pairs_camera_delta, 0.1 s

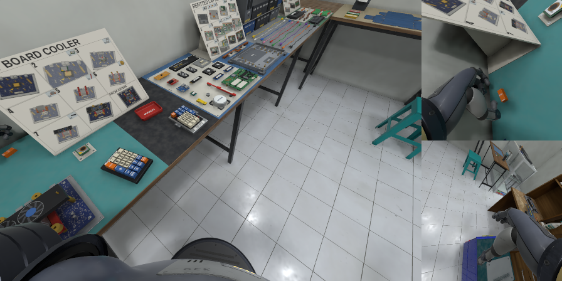R 701 304 179, 0 62 78, 92 -30 24, 96, tips 15 -12 123, 21 106 124, 4 106 125, -13 107 122, -28 104 102. L -723 17 551, -16 56 81, -36 73 -58, 26, tips 16 -18 106, 16 -75 108, 6 -43 74, -10 -40 66, -21 -39 60. Base. Camera 1337, 0 -62 -78

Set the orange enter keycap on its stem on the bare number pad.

R: position x=+0 y=+1 z=+0 | L: position x=-2 y=+0 z=+2 rotation rx=+0.1 ry=+0.0 rz=+0.5 grip=+1 thumb thumb_x=+0 thumb_y=+0 thumb_z=+0 index index_x=+0 index_y=+0 index_z=+1 middle middle_x=+0 middle_y=+0 middle_z=+0 ring ring_x=+0 ring_y=+0 ring_z=-1 little little_x=+1 little_y=+0 little_z=-1 | base forward=+0 left=+0 turn_left=+0.0
